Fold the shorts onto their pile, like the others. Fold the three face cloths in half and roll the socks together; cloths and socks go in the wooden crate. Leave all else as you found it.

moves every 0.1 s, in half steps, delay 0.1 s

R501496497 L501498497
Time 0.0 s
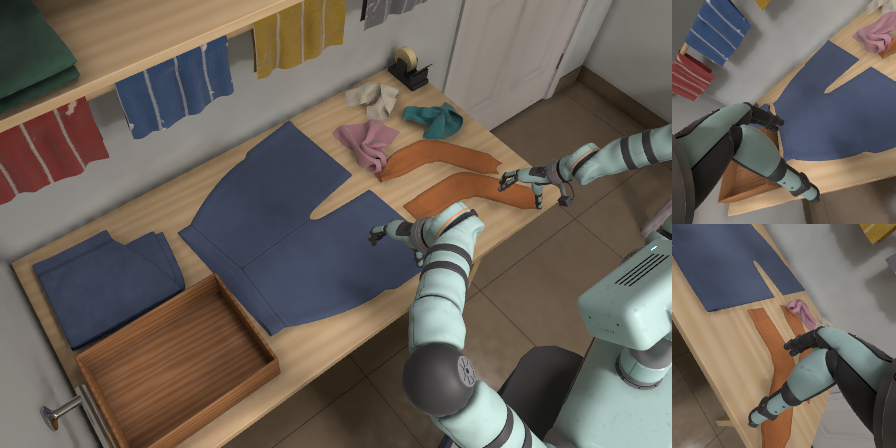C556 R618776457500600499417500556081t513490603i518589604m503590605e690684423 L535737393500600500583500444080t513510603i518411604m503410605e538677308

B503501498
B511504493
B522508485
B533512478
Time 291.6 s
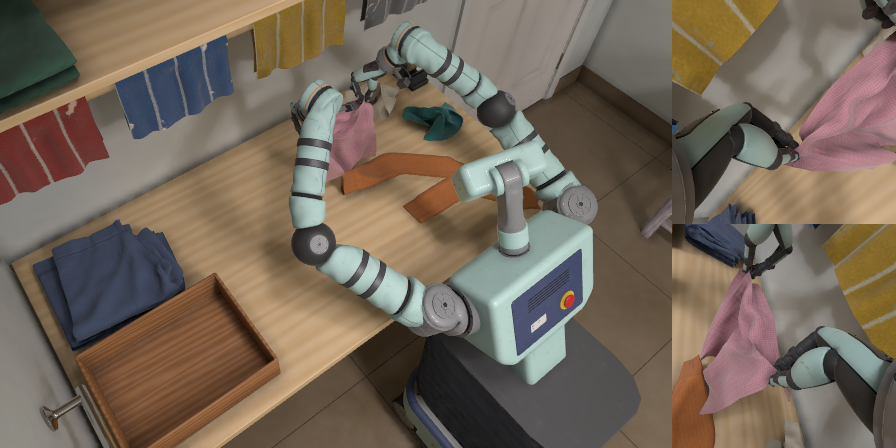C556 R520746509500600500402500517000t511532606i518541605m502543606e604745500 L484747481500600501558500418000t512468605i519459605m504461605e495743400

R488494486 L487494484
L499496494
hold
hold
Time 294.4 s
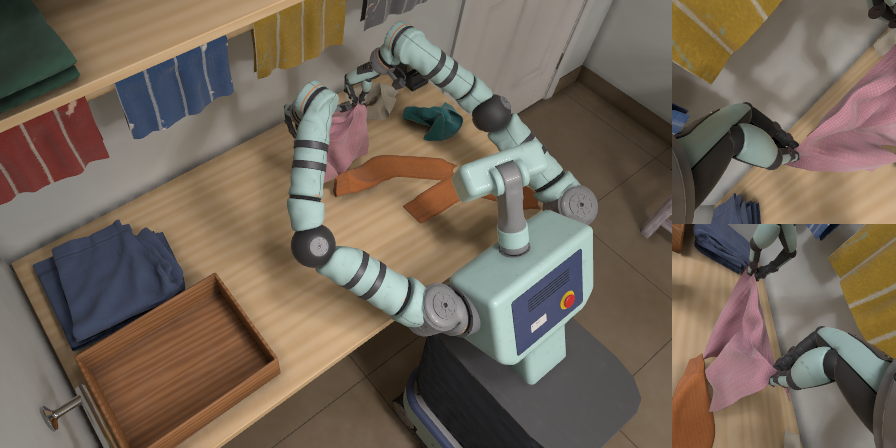C556 R517746506501600500401500514000t511532606i518541605m502543606e599743495 L482746480500600500561500421000t512468605i519459605m504461605e495743399

hold
hold
hold
hold
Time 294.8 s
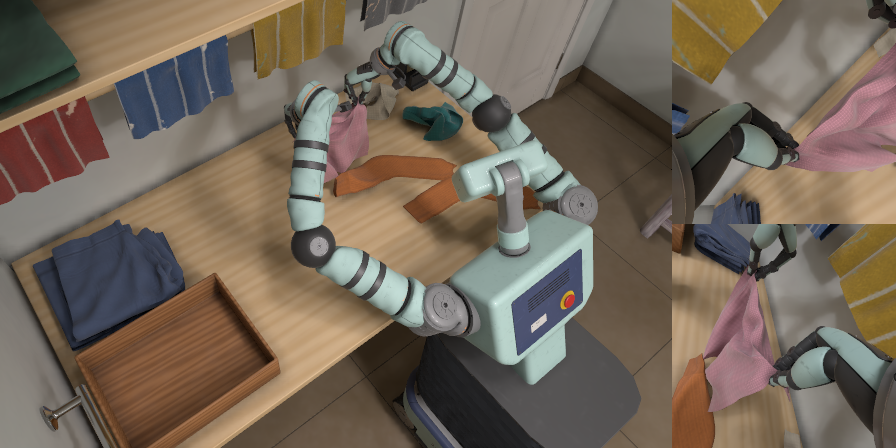C556 R517746506501600500401500514000t511532606i518541605m502543606e599743495 L482746480500600500561500421000t512468605i519459605m504461605e495743399

hold
R499510507502500504500 L498506505503500501500
R494522514505500504500 L491520514
R492530520505502504500 L488528520504500503500
R491532523505502506500 L486530521
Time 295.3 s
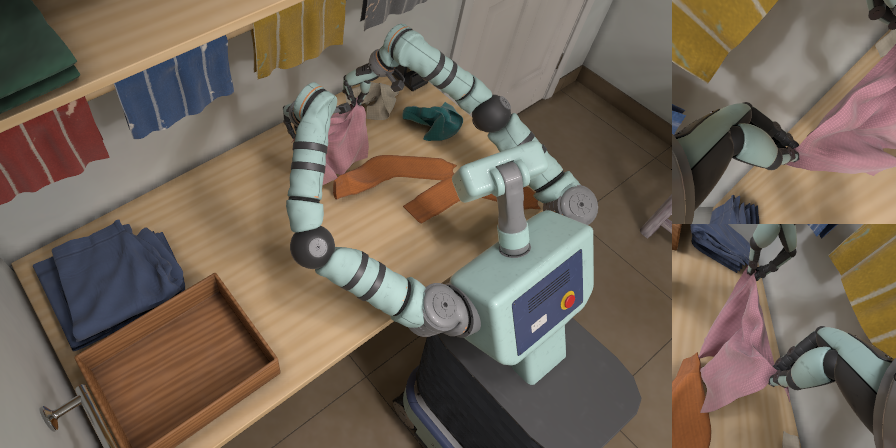C556 R516748508499600502401499514000t511532606i518541605m502543606e600745497 L480749481499600501561501421000t512468605i519459605m504461605e494744399

R490536523507502505500 L484534522505500504500
R488540524507502505500 L484538522506500503500
R486544525508502507500 L483542523506500503500
R487546527506504508500 L482546525505500504500
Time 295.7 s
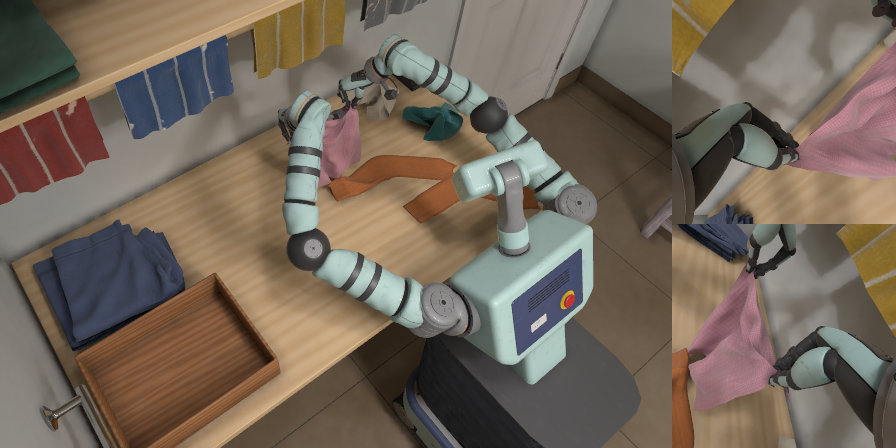C556 R512757514495600507401494515000t511532606i518541605m502543606e600751501 L476757486497600504561505421000t512468605i519459605m504461605e492749400

R485550528506504508500 L480548526505500504500e492528511
R485552528509504509500 L480548526506500503500e492524511
R484554526508504507500 L480552526506500503500
R484554526505504506500 L482554525505500504500
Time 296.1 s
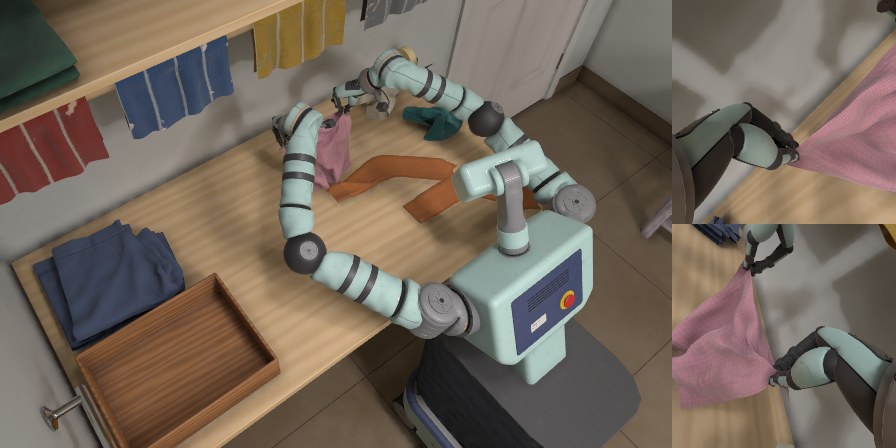C556 R508769521490599513402487518000t511532606i518541605m502543606e602760506 L471769493495600508560510421000t512468605i519459605m504461605e490755401

R484556526505504506500 L481556524505500504500
R484558526505504506500 L481556524505500504500
R486556525505504504500 L483556523504500503500
R485556524505504504500 L483554523504500503500
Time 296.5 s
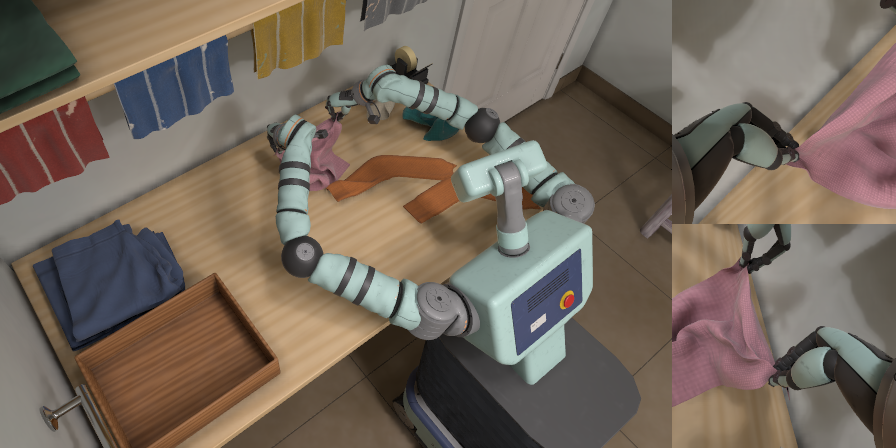C556 R503782527486597518404483520000t511532606i518541605m502543606e601768508 L466782499492599511560514421000t512468605i519459605m504461605e488762403

R485554524505504506500e492528497 L483552523504500503500
R487550523505504506500 L483550520504500503500
R489546522503504505500 L485546519504500503500
R490542519502506504500 L485544519
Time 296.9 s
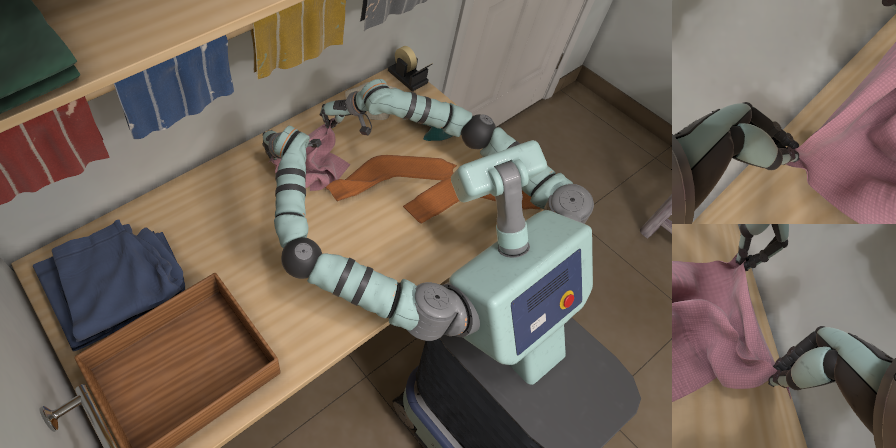C556 R499795533483596522405478522000t512532606i518541605m502543606e600774509 L461795504490599513560517421000t512468605i519459605m504461605e488768406

R490538516502506504500 L487540518
R490534516503504505500 L488536515
R491530514502504504500 L491532514
R495526512501504502500 L493526513
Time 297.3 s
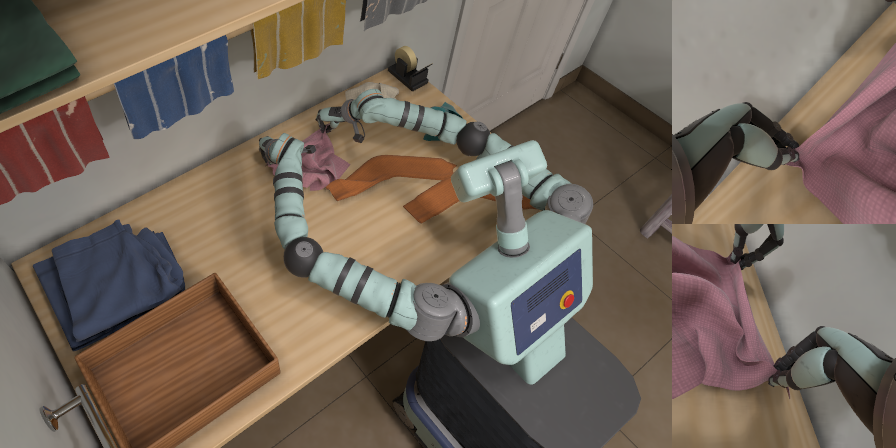C556 R496804537481595523406475525000t512532606i518541605m502543606e598779507 L458805508490598514560517422000t512468605i519459605m504461605e488774410

R500514504 L497514506
hold
hold
hold
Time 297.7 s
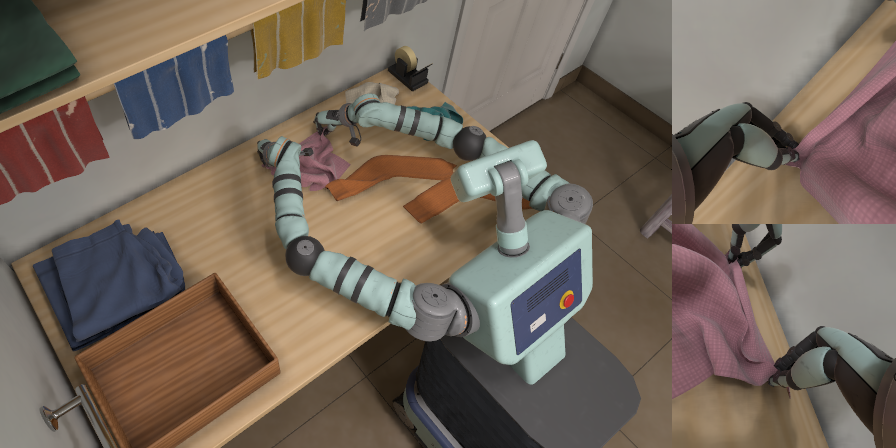C556 R494809539481595524407475527000t512532606i518541605m502543606e596781505 L456809510490598514560517422000t512468605i519459605m504461605e489776412

L504496498
R506496499
R508496498
hold
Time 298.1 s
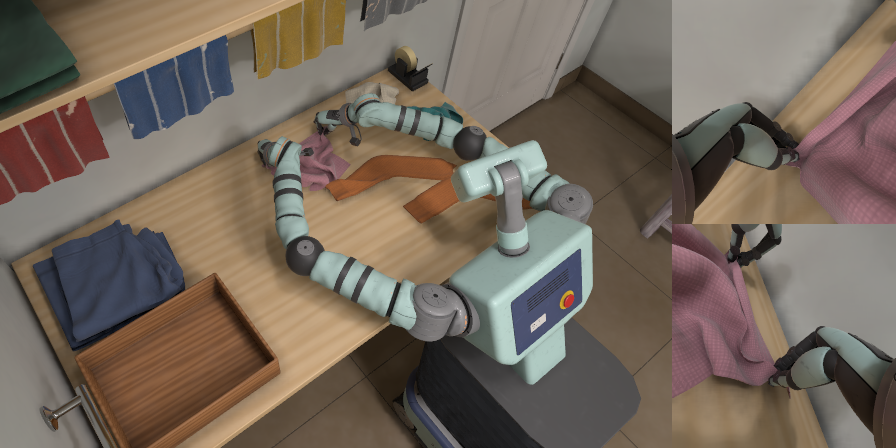C556 R494808539481595524407475527000t512532606i518541605m502543606e596781505 L456809510490598514560518422000t512468605i519459605m504461605e489776412

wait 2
R505494497t505536481i497480489m502490494
R505492497501502502500t503518491i499496497m501501497
Rt501493498i500515501m501512500
R505494497t501482499i500521501m501521500
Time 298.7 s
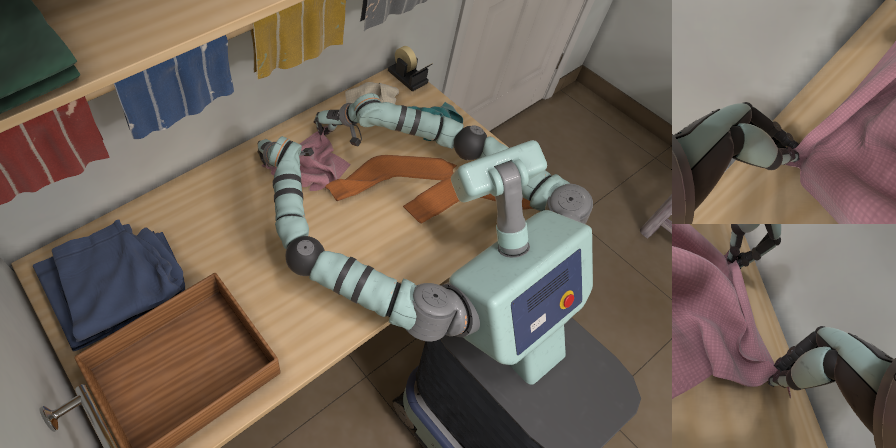C556 R495808539481595524407474527000t512532606i518541605m503544605e596781505 L456809510490598514560518422000t512468605i519459605m504461605e489776412

Rt501479499i500519499m501520500
Rt500485500i500514499m500512500
Rt500495500i500506500m500504500
hold
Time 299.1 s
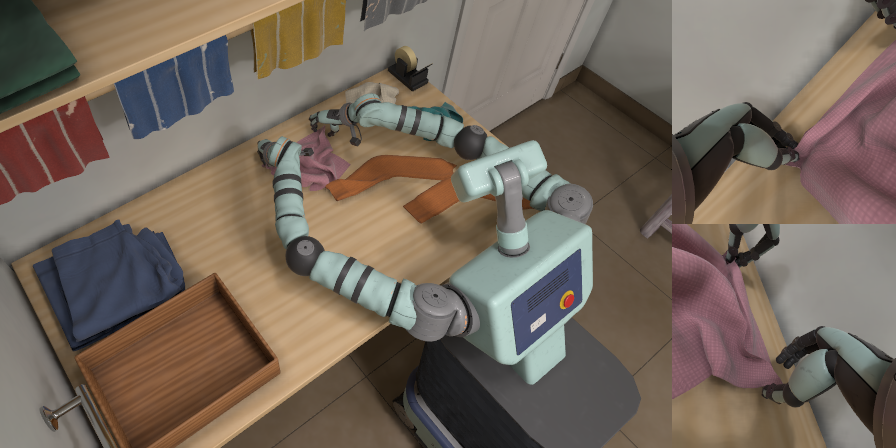C556 R495808539481595525407474527037t513514604i518562605m504565605e596781505 L456809510490598514560518422000t512468605i519459605m504461605e489776412

Rm500499500
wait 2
R509474495499502498500
R514452493496504497500
R520444487494504497500
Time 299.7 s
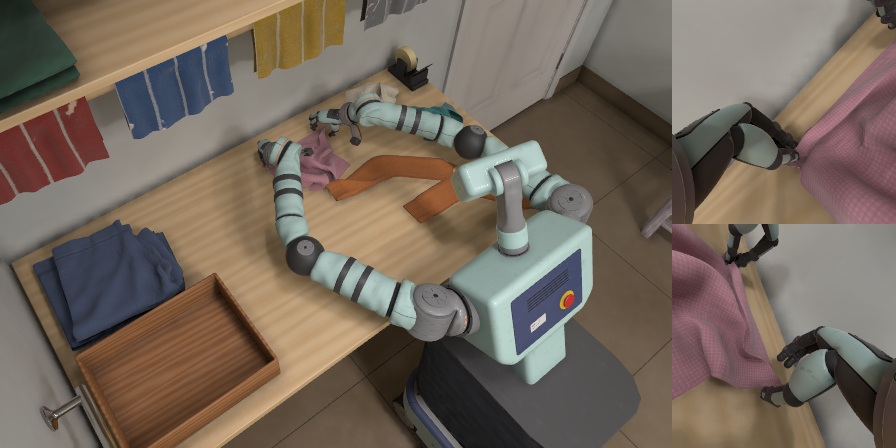C556 R495806539481595524407475528039t513514605i518565606m504565605e596780505 L456809510490598514560518422000t512468605i519459605m504461605e489776412

R522446482494504497500
R526458475493506495500
R528472467490510494500
R533482456488510495500
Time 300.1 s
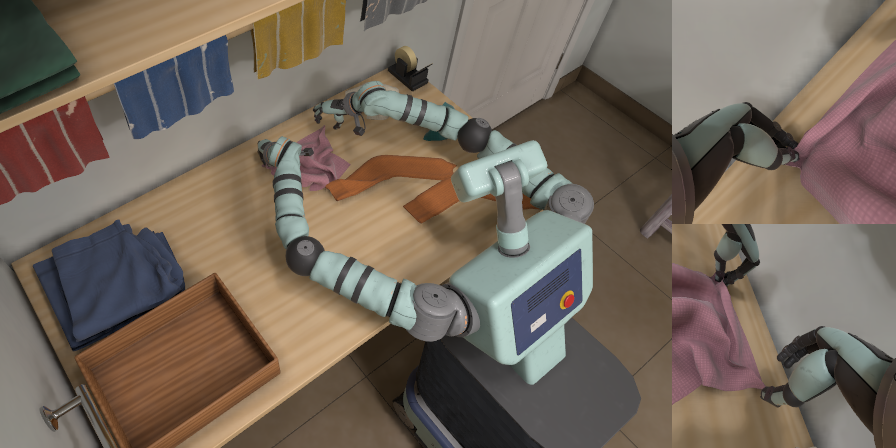C556 R499795535485597520408479533038t513514605i518565606m504565605e598774507 L456809510490598514560518422000t512468605i519459605m504461605e489776412

R539486446487512496500e518492518
R543488435486512494500e522488516
R545490427485512492500
R547494426485512492500
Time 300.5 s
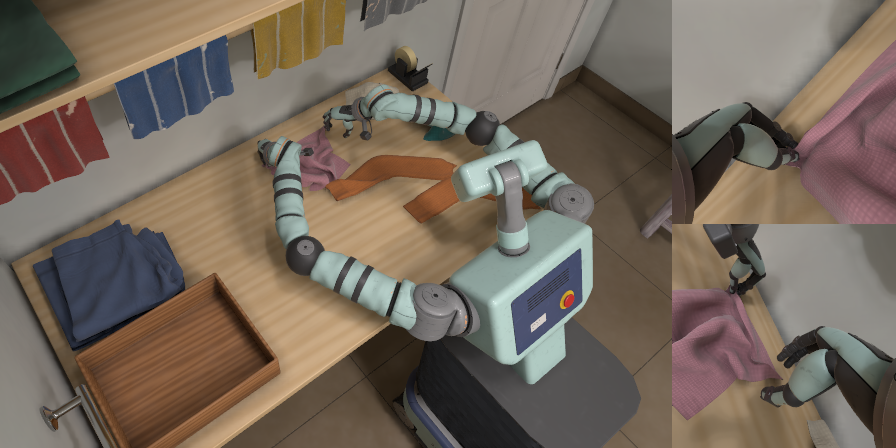C556 R506792523490599512411486543038t513514605i518565606m504565605e604772511 L456809510490598514560518422000t512468605i519459605m504461605e489776412

R545496427486512491500
R543504428489510492500
R542512429492506493500
R536520439495504494500
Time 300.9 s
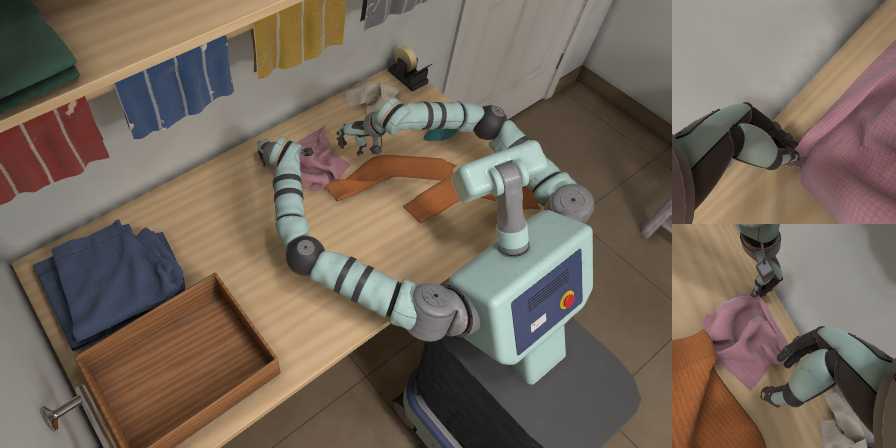C556 R516793507496600504414495551038t513514605i518565606m504565605e608769514 L456809510490598514560518422000t512468605i519459605m504461605e489776412

R528528449495504494500
R518536466
R510542481
R507544492499500498500
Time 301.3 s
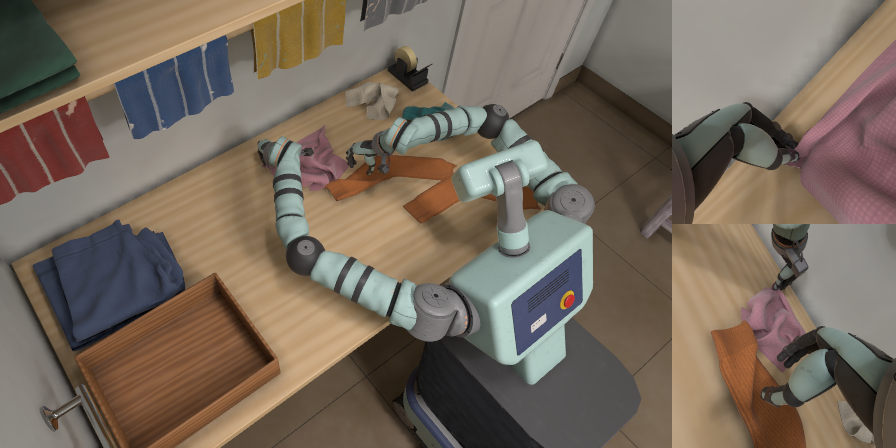C556 R522799496500600501416499554038t513514605i518565606m504565605e609770514 L456809510490598514560518422000t512468605i519459605m504461605e489776412

R504540495
R503524496
hold
hold
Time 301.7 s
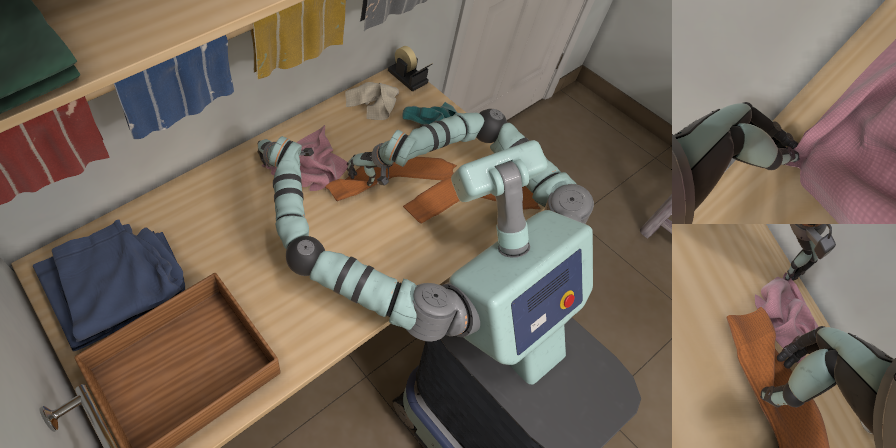C556 R523808495500600500416500554038t513514605i518565606m504565605e609775515 L456809510490598514560518422000t512468605i519459605m504461605e489776412

hold
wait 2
R501496502
hold
hold
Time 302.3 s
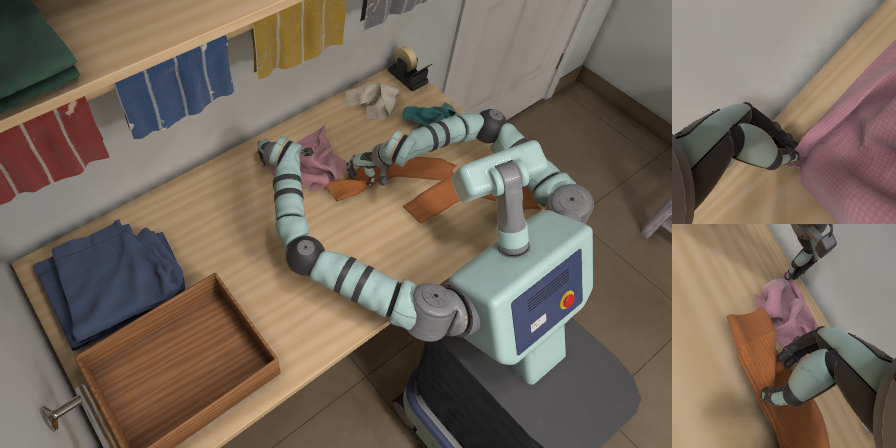C556 R522808495500600500416500554038t513514605i518565606m504565605e609775515 L456809510490598514560518422000t512468605i519459605m504461605e489776412

hold
R502502499
R502508499
R502510499
R504506498
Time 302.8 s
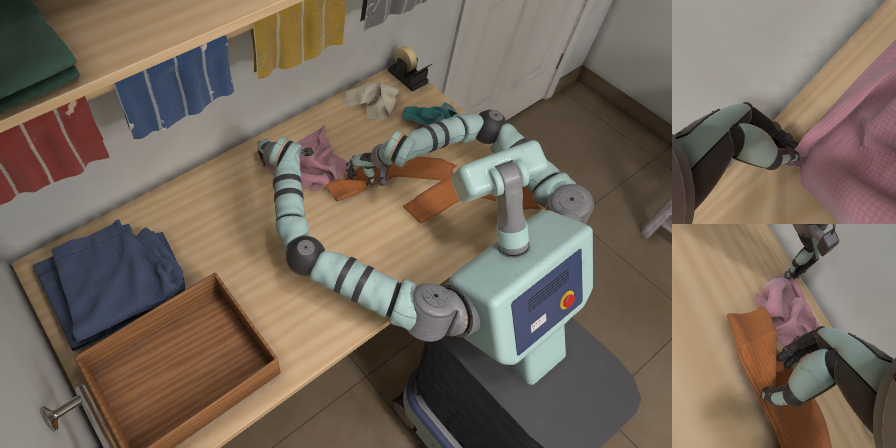C556 R522809495501600500416500554038t513514605i518565606m504565605e609776515 L456809510490598514560518422000t512468605i519459605m504461605e489776412

R504504498
R502504499
R502506499
hold
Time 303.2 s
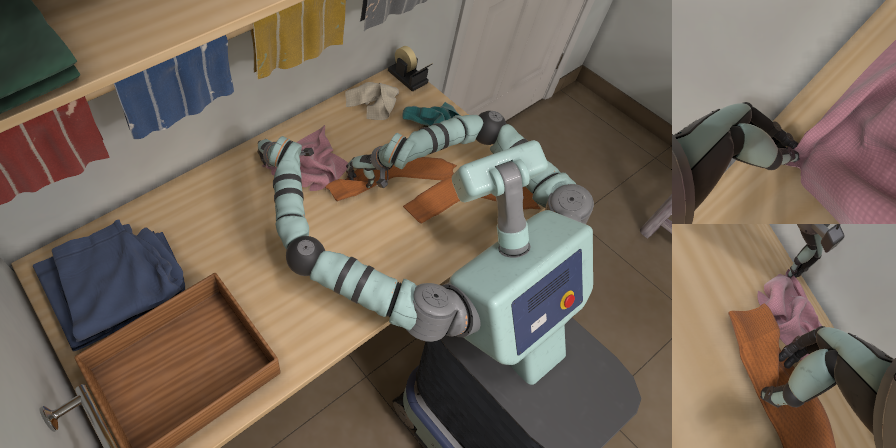C556 R522811495500600501416500554038t513514605i518565606m504565605e609776515 L456808510490598514560518422000t512468605i519459605m504461605e489776412

hold
R503504501
hold
Rm500500501
Rt500501500i500500499
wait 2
Rt500505500i500496500m500495500
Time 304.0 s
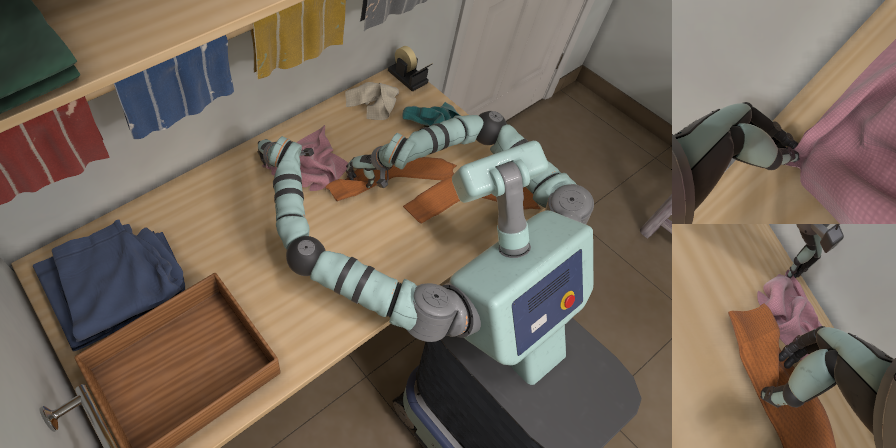C556 R522811495500600501416500554038t513514604i518565605m504564605e609777515 L456809510490598514560518422000t512468605i519459605m504461605e489776412

R502502499i500496501
Rt500505500m500495500
Rt500505500i500496500m500495500
Rt500505500i500495500m500495500
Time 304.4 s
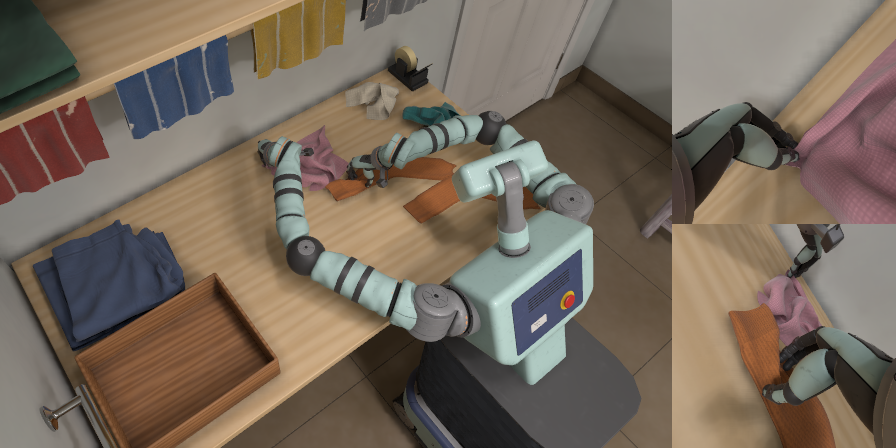C556 R522811495500600500416500554031t512517605i518562605m504560605e609777515 L456809510490598514560518422000t512468605i519459605m504461605e489776412

Rt500505500i500495500m500495500
R504504500t500505500i500495500m500495500
Rt501505500i500495500m500495500
Rt500505500i500495500m500495500
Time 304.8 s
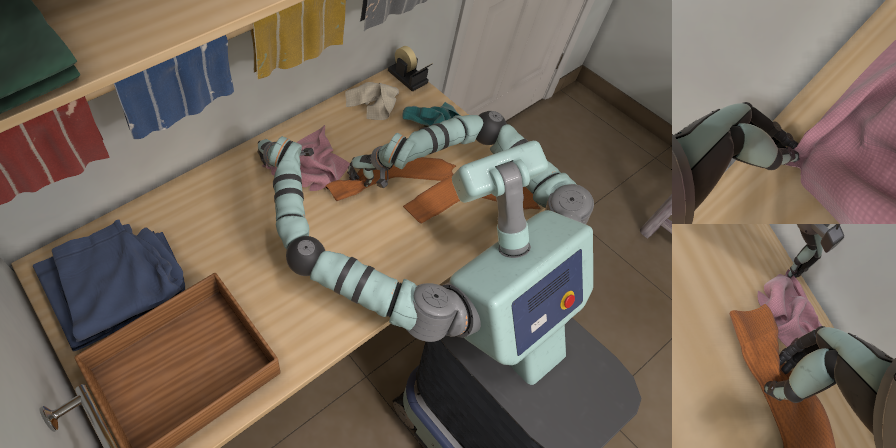C556 R522811495500600500416500554021t512522605i518557605m504554605e609777515 L456808510490598514560518422000t512468605i519459605m504461605e489776412

R502502499t500505500i500495500m500495500
Rt500506500i500495500m500495500
R502504499t500506500i500494500m500495500
Rt501507500i500494500m500495500
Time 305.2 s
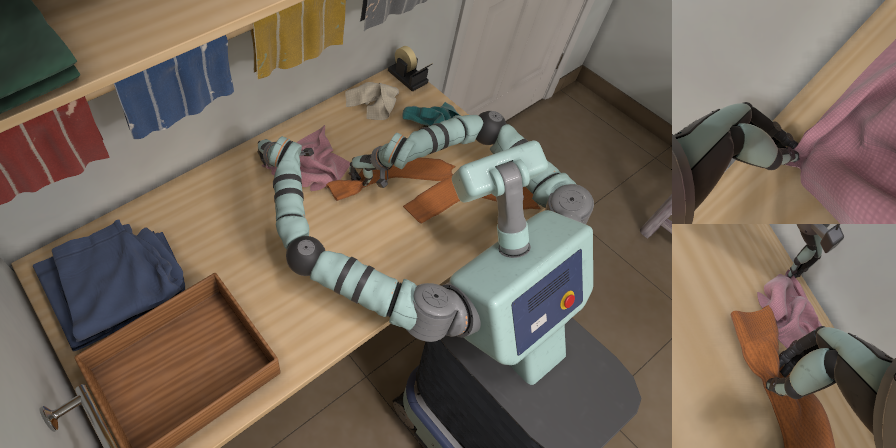C556 R522811495500600500416500554011t512526605i518551606m504548605e609776515 L456809510490598514560518422000t512468605i519459605m504461605e489776412

Rt501507499i500494500m500495500
R503504501t501508499i500494500m500495500
Rt501506499i500493499m500494500
Rt500503499i500492498m500494499
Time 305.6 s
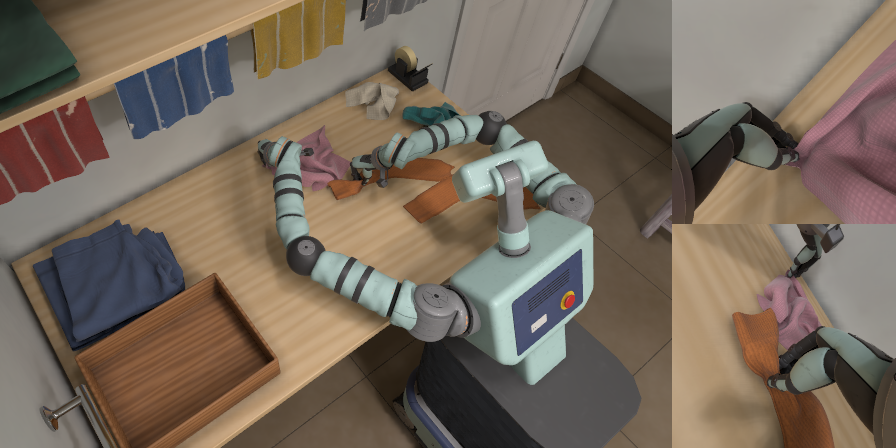C556 R522810495500600500416500554003t512529606i518546606m504544606e609776515 L456809510490598514560518422000t512468605i519459605m504461605e489776412

Rt501512496i499492497m500497498
R504504498t502526490i498485493m500493495
Rt505537481i497478488m501489493
Rt505538479i497476487m501488493
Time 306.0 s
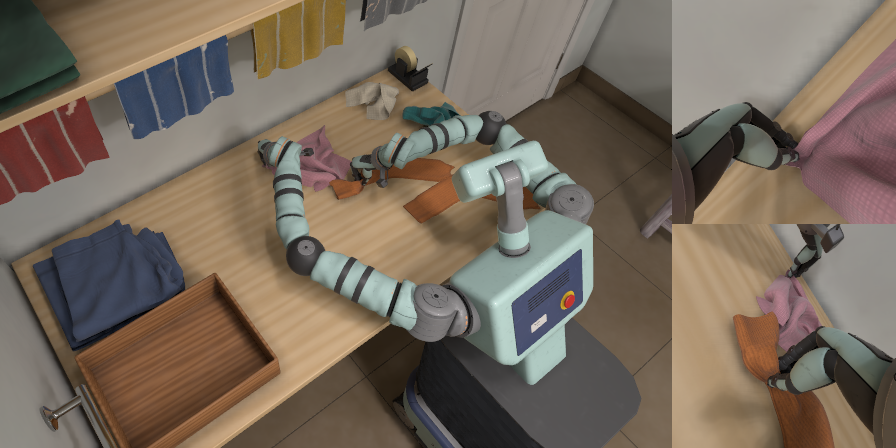C556 R522810495500600500416500554000t512530605i518542606m502542605e609776515 L456809510490598514560518422000t512468605i519459605m504461605e489776412

Rm502488493
hold
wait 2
R508502503 L500496496
R515500503 L495496491500498500500
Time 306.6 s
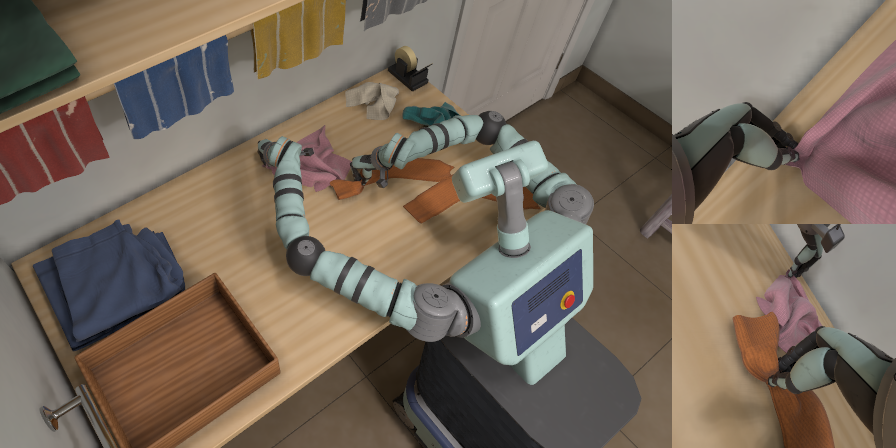C556 R522811495500600500416500554000t512531605i518542606m504542605e609776515 L456809510490598514560518422000t512468605i519459605m504461605e489776412

R520498503 L494496489
R522496502 L492496489500496500500
R522496504 L491496487
R524494503 L490496485500498500500
